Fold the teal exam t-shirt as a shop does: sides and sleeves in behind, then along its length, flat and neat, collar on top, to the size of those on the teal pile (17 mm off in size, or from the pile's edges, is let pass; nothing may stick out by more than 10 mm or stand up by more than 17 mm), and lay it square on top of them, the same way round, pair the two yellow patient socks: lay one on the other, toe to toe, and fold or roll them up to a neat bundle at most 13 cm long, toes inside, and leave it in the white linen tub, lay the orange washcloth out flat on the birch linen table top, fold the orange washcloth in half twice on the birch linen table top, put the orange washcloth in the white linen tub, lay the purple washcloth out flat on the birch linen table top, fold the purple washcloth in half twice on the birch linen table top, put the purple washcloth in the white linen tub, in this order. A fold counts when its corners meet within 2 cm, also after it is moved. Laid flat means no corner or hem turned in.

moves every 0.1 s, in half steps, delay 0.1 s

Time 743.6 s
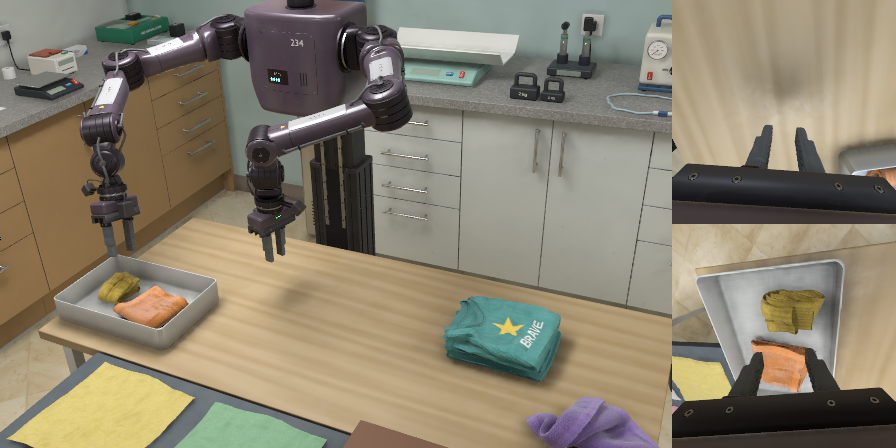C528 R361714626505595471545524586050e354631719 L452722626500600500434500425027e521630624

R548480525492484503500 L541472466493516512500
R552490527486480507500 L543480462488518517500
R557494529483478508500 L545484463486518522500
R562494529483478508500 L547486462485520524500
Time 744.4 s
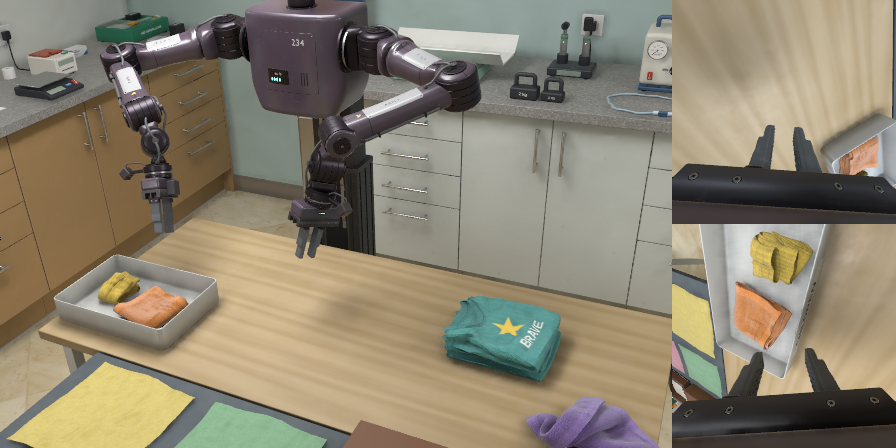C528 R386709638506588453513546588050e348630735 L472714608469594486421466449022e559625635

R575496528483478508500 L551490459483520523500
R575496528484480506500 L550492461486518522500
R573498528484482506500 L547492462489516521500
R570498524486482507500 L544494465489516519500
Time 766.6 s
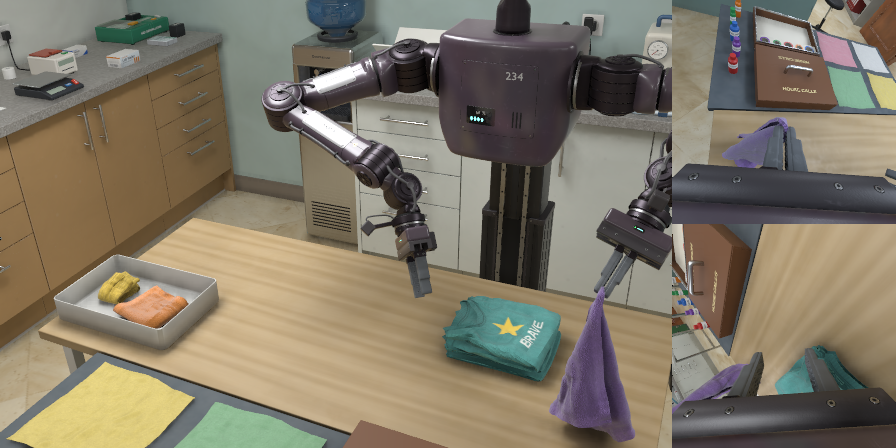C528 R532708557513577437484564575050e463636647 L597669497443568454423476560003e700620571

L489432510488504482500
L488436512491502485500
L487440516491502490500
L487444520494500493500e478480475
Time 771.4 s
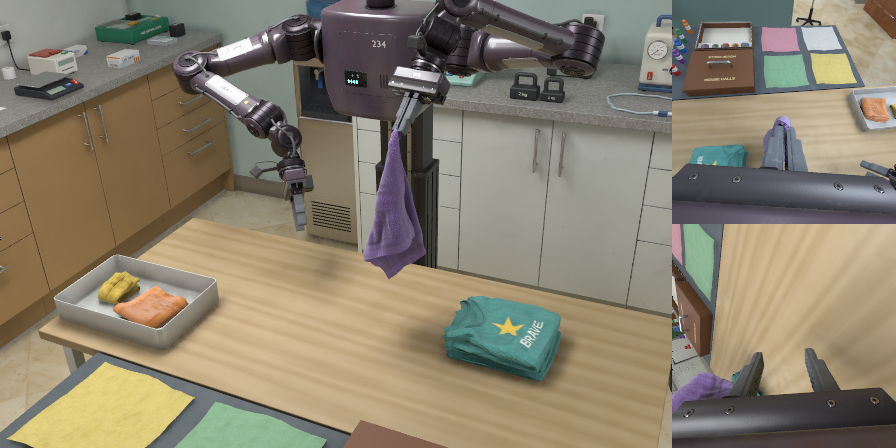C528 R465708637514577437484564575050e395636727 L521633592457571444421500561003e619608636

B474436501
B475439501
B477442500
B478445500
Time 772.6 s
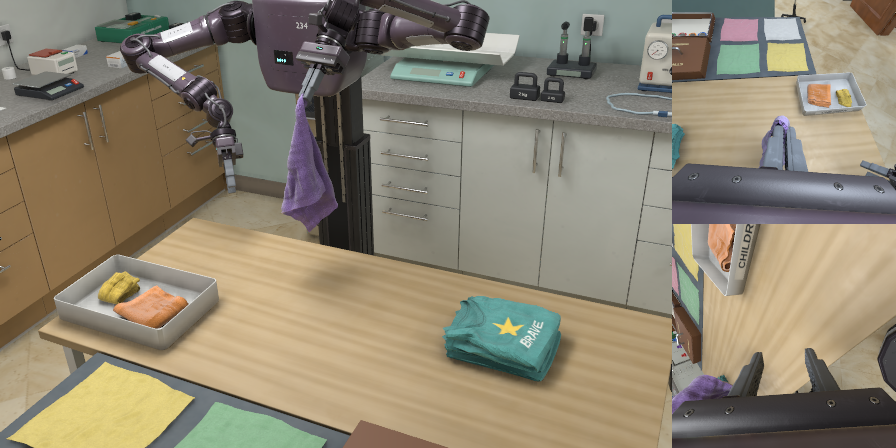C528 R417708693514576437483564575050e348636782 L473633648457571444421500561003e572608692

B495486500
B497492500
hold
hold
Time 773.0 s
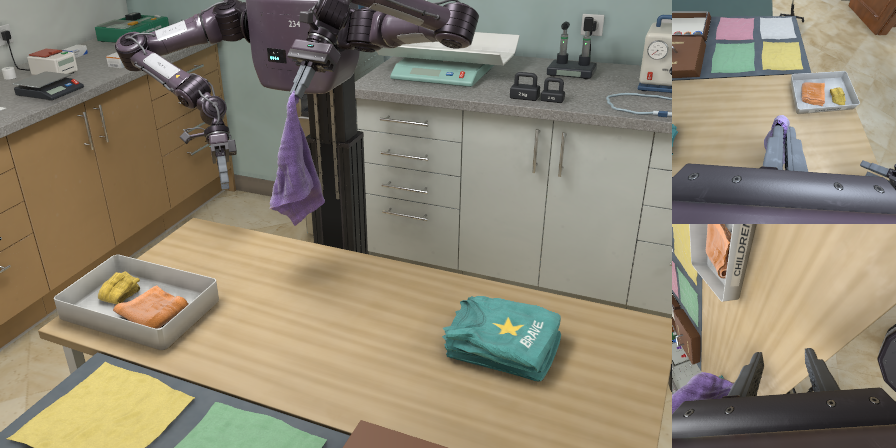C528 R413708698514576437483564575050e343636787 L469633653457571444421500561003e567608697

hold
hold
hold
hold
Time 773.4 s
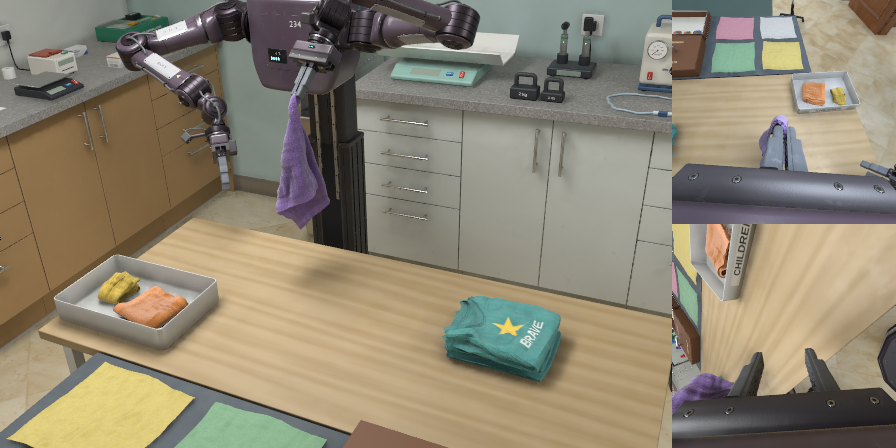C528 R414709698514577437483564575050e343636787 L470634652457571444421500561003e567608697

hold
hold
hold
hold
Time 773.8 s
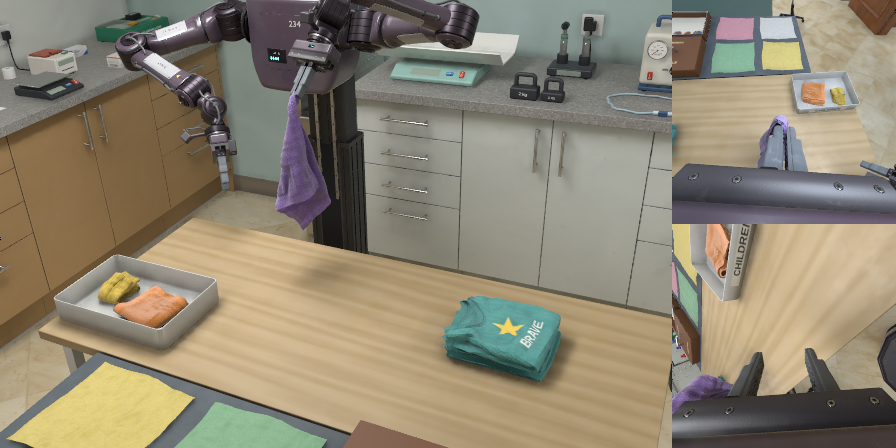C528 R413708698514577437483564575050e343636787 L469633653457571444421500561003e567608697

hold
R499496506498504495510 L494498504
R500492509496508489500 L488498503
R501492512495512487500 L481498503e491486492
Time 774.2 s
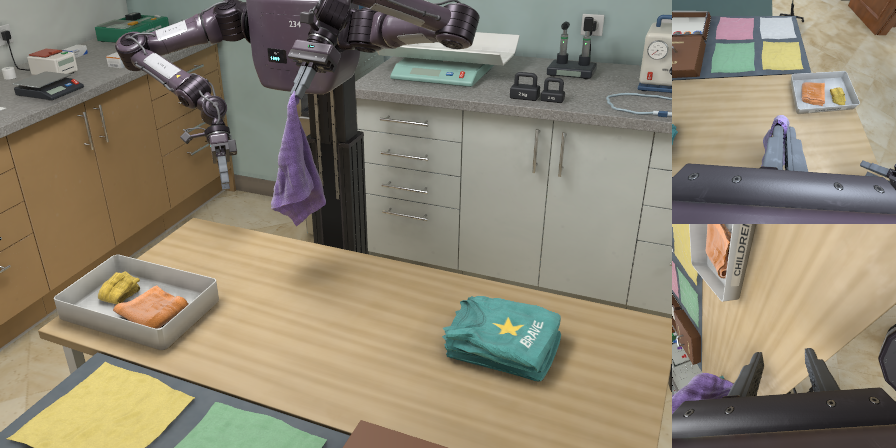C528 R413708698515576437485565575050e343636788 L469633653457571444421500561003e567608697

R502492510493512486500 L479498504497502501500e489482495
R502490510492514483500 L479498504e487490490
R501490512492516483500 L479498504e485496485
R503490512491516481500 L477498503500502500500e484490487
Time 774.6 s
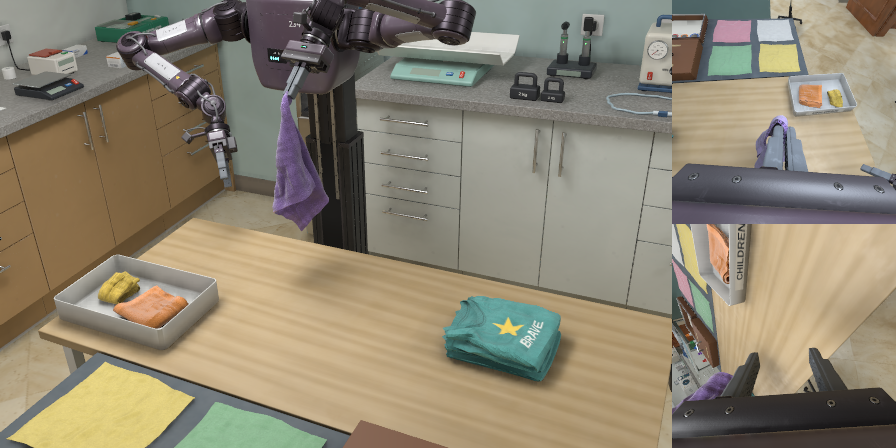C528 R414706700516571432500569572060e342637794 L464633653456570444421500561003e564605696

R502488510491516481500 L475498502497502501500e482484490
R502488510490516478500 L475498502497502501500e481486489
R504488511490518478500 L475498502e481484489
R502488510490518478500 L472500503499502502500
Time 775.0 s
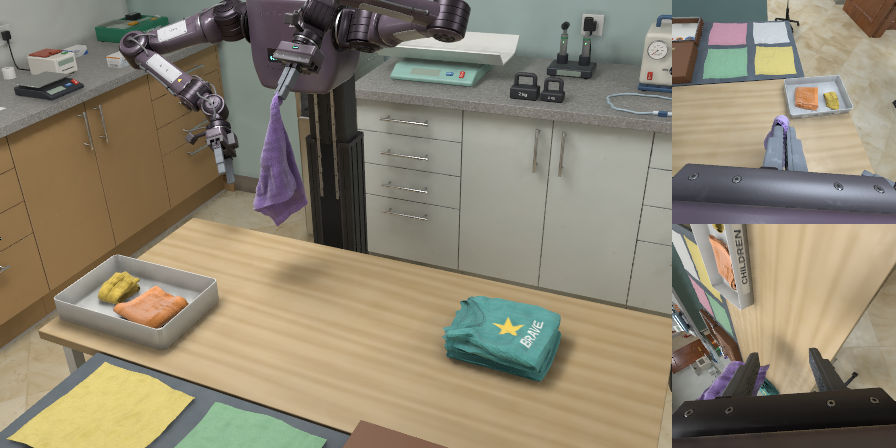C528 R414704702518564425519572566060e342639801 L459633653455569444422500562003e561603693

R503486508488520477500 L471498502497502501500
R503488508489520476500 L471498501497502501500
R501488507489520476500 L471498501
R502486505489520476500 L469500502499502502500
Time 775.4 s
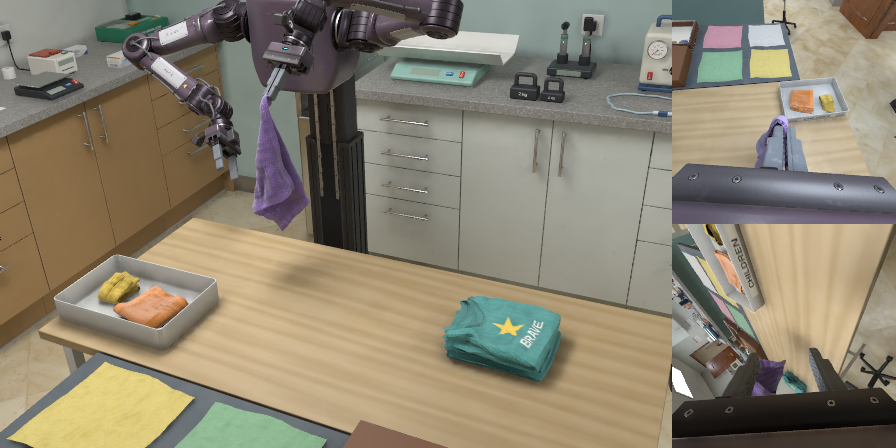C528 R415702703516555418542572556060e343641806 L452633653454568444423500563003e556600691

R502486505489522476500 L468498503497502501500
R501486503489520476500 L469498502497502501500
R500488500488518473500 L471498502
R500488500489516471500 L471498502497502501500
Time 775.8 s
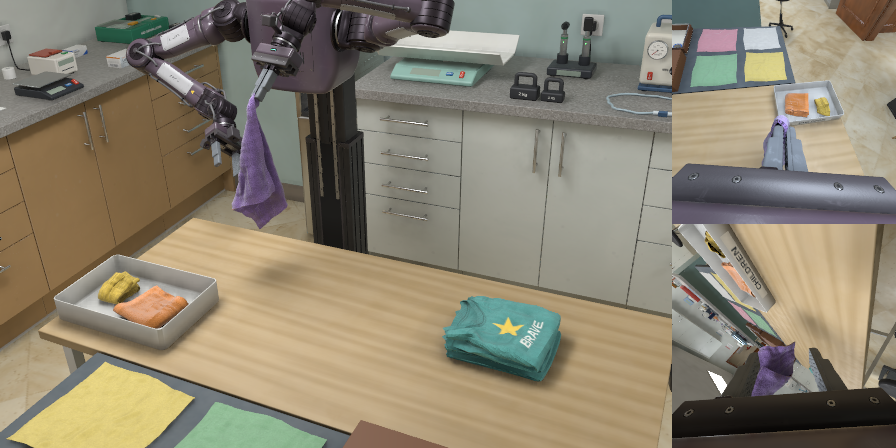C528 R415699704512545411562566542060e345646807 L445633653452567444424500564003e550598688

R502488501489514471500 L471498502497504501500
R503488499489512469500 L471498502
R505488498489510469500e505512493 L471498502499502502500
R505488498489510471500e505514489 L471498502497502501500
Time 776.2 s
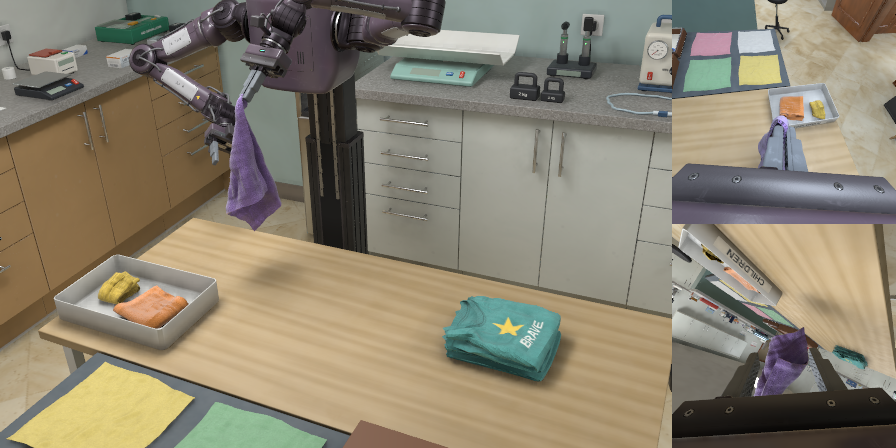C528 R415697703511535407580552529060e346650808 L438633652451567444425500566003e545597685

R505490498490510472500 L471498501497502501500e475490493
R506490496490510472500 L473498501e476488494
R504490495490510474500 L475498502499502502500
R506490496490510474500 L475500502
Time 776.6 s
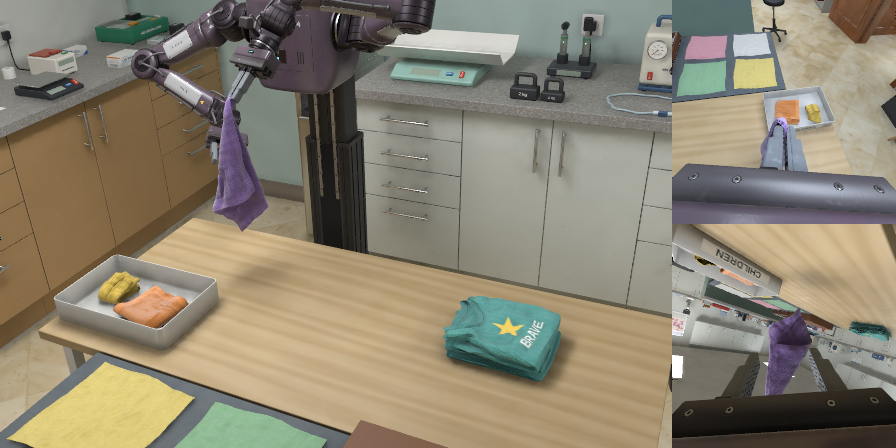C528 R416694702511525404592535519060e348653806 L432633652450566444425500567003e539594684

R506490496491510476500 L475500502497502501500
R506492496493510477500 L478498501
R506492496493508477500 L480498502498502499500
R506492496492508479500 L481498503
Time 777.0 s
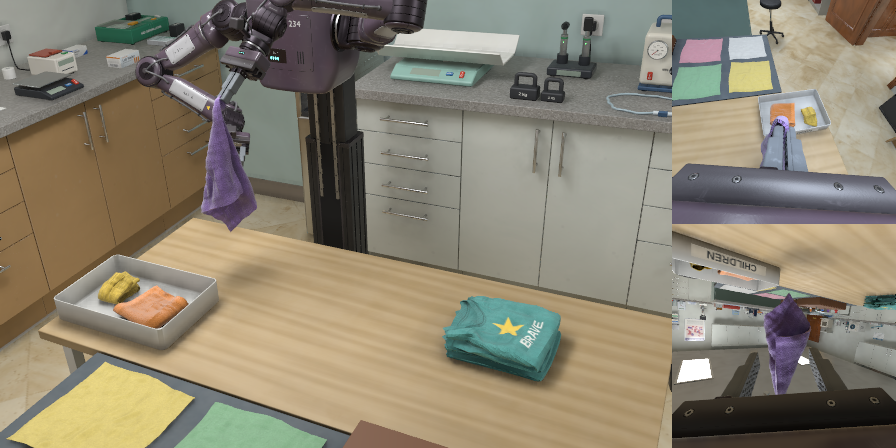C528 R417693701507516402598518510060e350659805 L426634652449565444426500568003e534594683

R506494496493508482500 L483498504499502502500
R506494496494506484500 L486498503499502502500
R505494498495504487500 L487498501
L493498501
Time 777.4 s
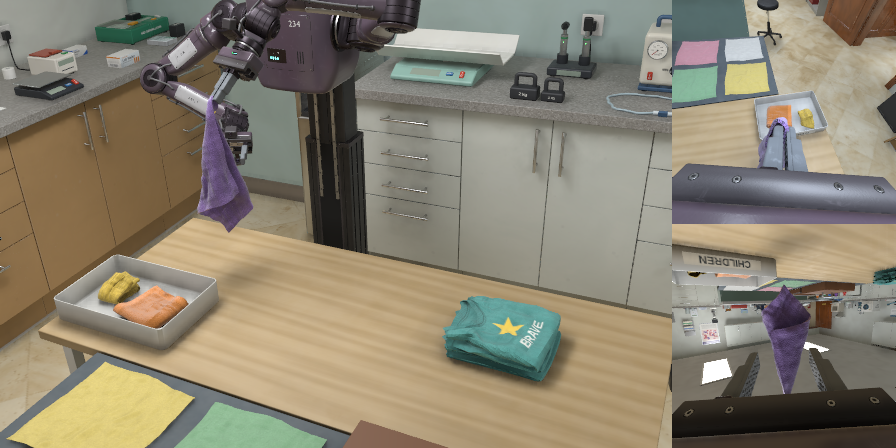C528 R418691699504510401600503504060e353663803 L422634652448565444427500568003e531593682

hold
hold
hold
hold
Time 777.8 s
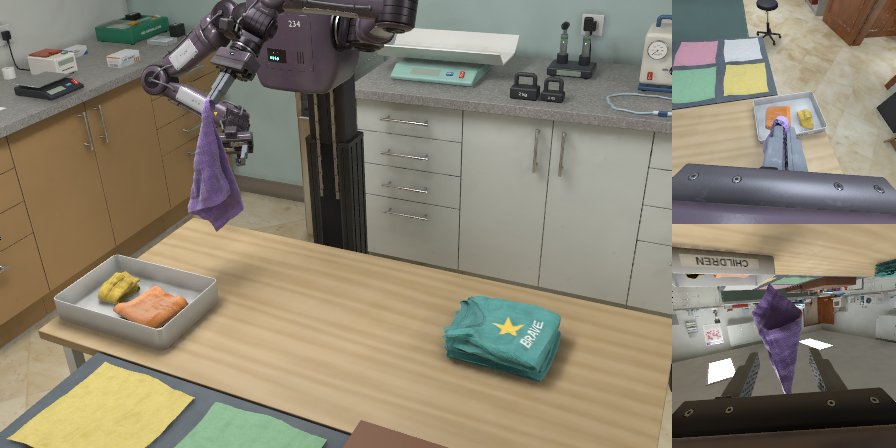C528 R418691699503509400600500503060e354664803 L421634652448564444427500568003e530593682

hold
hold
hold
hold
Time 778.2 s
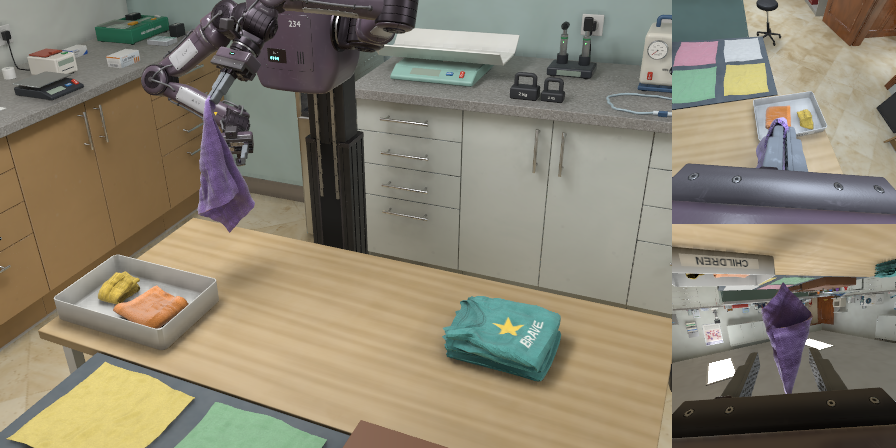C528 R418691699503509400600500503060e354664803 L421634652448564444427500568003e530593682

hold
hold
hold
hold
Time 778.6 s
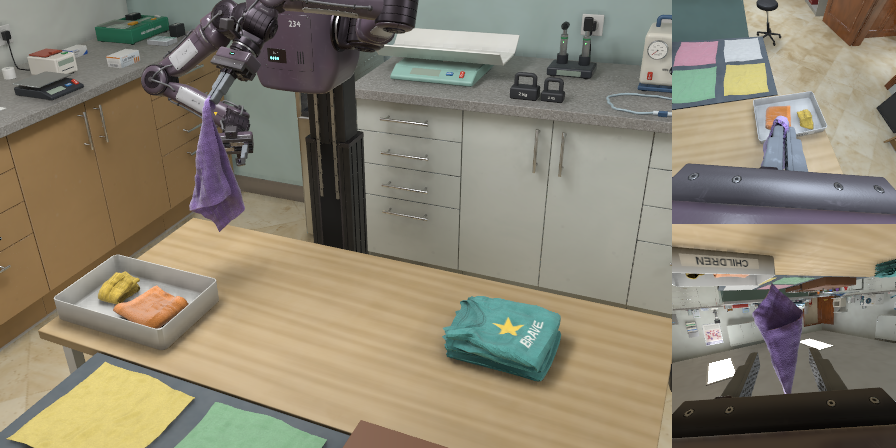C528 R418691699503509400600500503060e354664803 L421633652448564444427500568003e530593682

R503498499
L504500502
hold
hold
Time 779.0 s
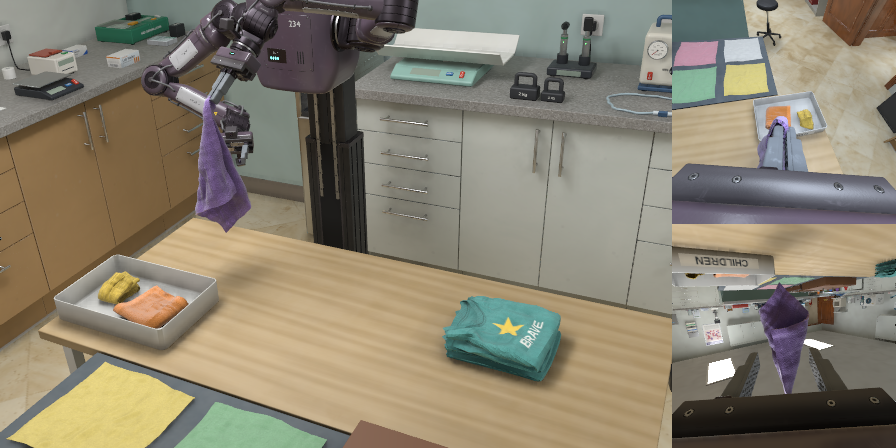C528 R418691699503509400600500503060e354664803 L421634652448564444427500568003e530593682

hold
hold
hold
hold
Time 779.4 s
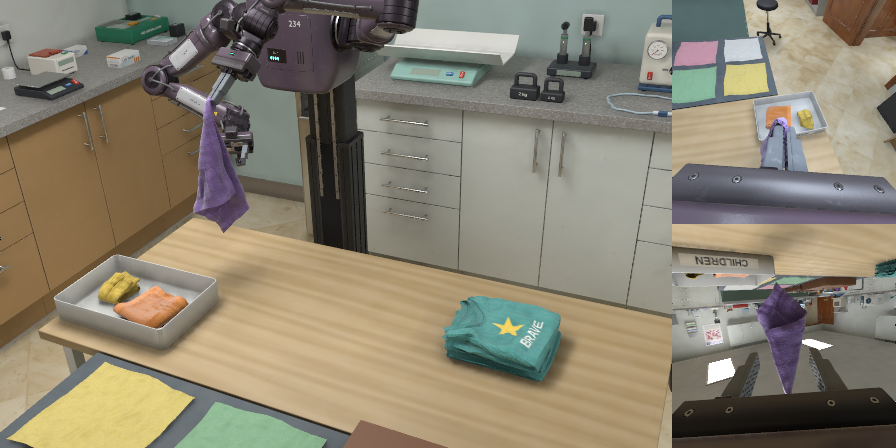C528 R418691699503509400600500503060e354664803 L421634652448564444427500568003e530593682

hold
hold
hold
hold
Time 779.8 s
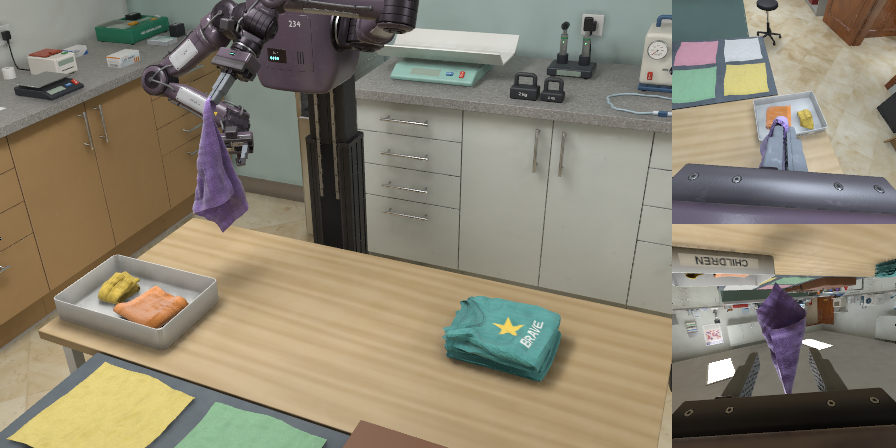C528 R418691699503509400600500503060e354664803 L421634652448564444427500568003e530593682

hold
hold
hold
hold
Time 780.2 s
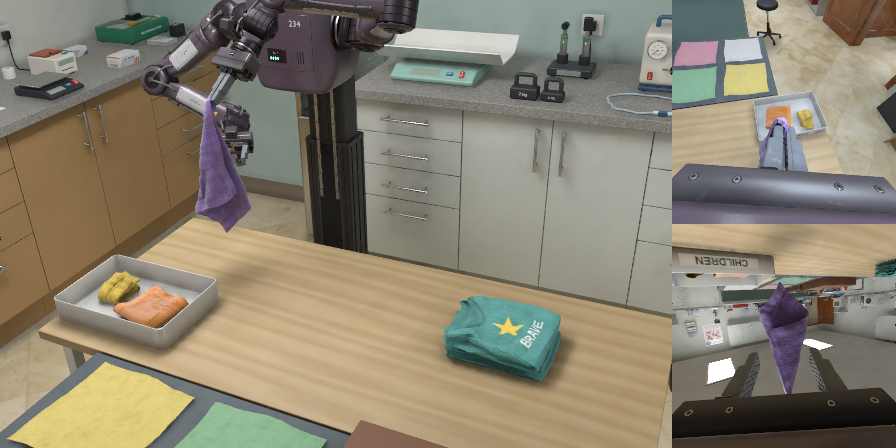C528 R418691699503509400600500503060e354664803 L421634652448564444427500568003e530593682

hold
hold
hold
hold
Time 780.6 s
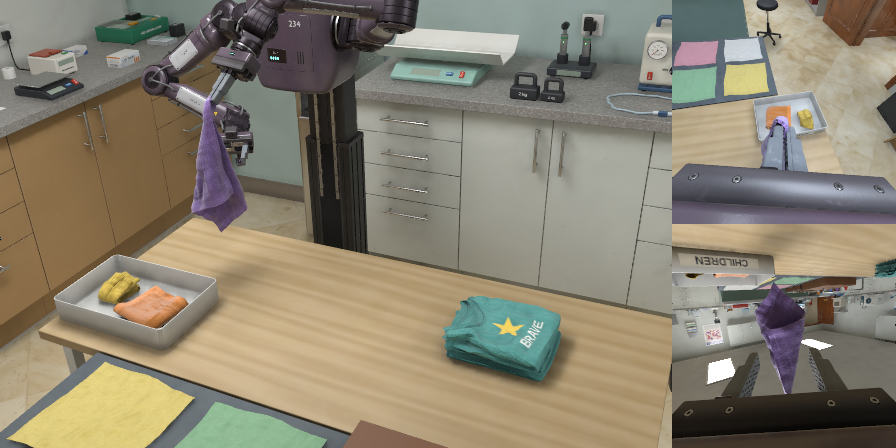C528 R418691699503509400600500503060e354664803 L421634652448564444427500568003e530593682

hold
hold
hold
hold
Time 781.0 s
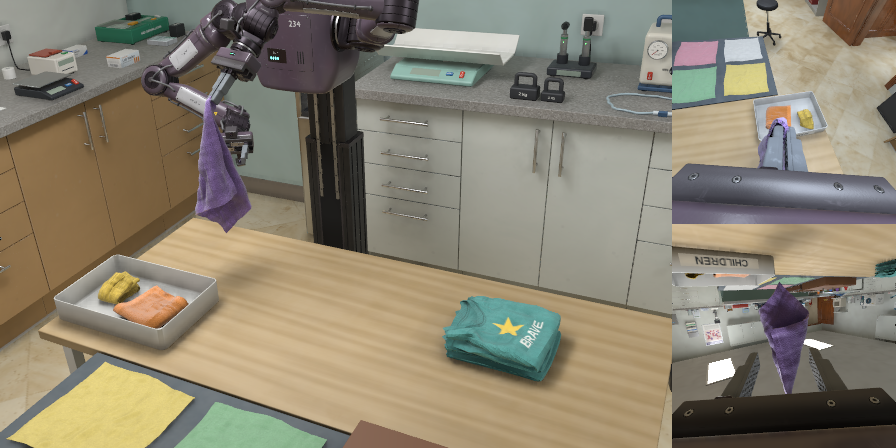C528 R418691699503509400600500503060e354664803 L421634652448564444427500568003e530593682

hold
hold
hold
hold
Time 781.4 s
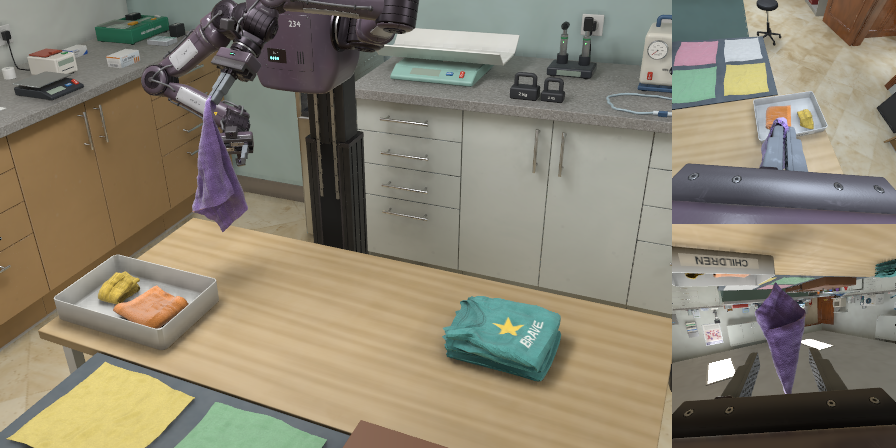C528 R418691699503509400600500503060e354664803 L421634652448564444427500568003e530593682

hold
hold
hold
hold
